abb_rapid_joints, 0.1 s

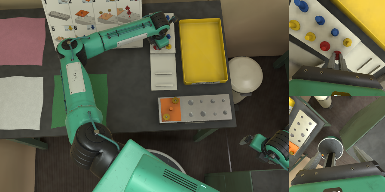R joints 76 56 -78 136 -95 96 -101, 398 -215 1094, 0 0 -100, 0 -100 0, 110. L joints 54 50 -68 84 69 -81 6, 620 363 893, 0 -1 -100, -44 -90 1, 12. Torso joints 758. Base. Camera 88 72 2221, 21 15 -97, 57 -82 0
T_ROB_R: MoveAbsJ [76.4,56.3,-77.6,136.1,-94.5,96.1,-101.3], vmax, fine, tool0;
T_ROB_R: g_MoveTo 110.0;
T_ROB_L: MoveAbsJ [54.5,49.5,-68.2,84.3,68.8,-81.4,5.9], vmax, fine, tool0;
T_ROB_L: g_MoveTo 11.7;
Set_torso [757.8];
Set_base [0.0,0.0,0.0];

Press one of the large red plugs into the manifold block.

T_ROB_R: MoveAbsJ [76.5,56.3,-77.6,136.1,-94.5,96.1,-101.2], vmax, fine, tool0;
T_ROB_L: MoveAbsJ [56.6,50.7,-68.6,86.3,70.3,-83.2,6.7], vmax, fine, tool0;
T_ROB_L: g_MoveTo 0.1;
Set_base [0.2,0.1,0.0];
